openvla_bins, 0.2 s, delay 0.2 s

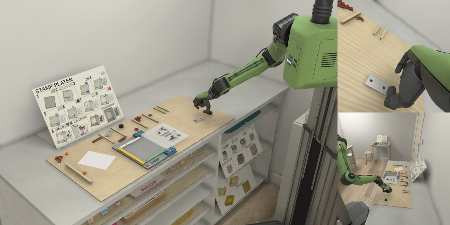R 173 -6 2096, -6 85 52, -66 -42 62, 20, tips 17 23 107, 17 71 108, 6 44 74, -10 40 66. Base. Camera 1067, 2 -87 -49

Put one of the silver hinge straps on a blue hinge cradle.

127 131 129 128 128 127 53 128 128 128 128 128 128 128 128 128 128 128 128 128 128 128
